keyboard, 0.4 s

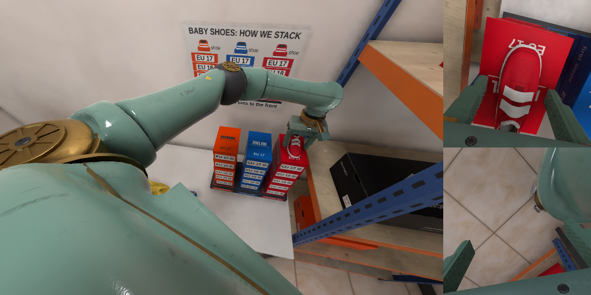R 233 946 -281, 0 100 0, -75 -1 66, 110. L 291 441 380, 0 100 0, -98 0 18, 70. Base. Head 41 50. Camera 1507, 0 77 64, 100 0 0

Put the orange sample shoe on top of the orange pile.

L> a33 r56 s11 k1 z4
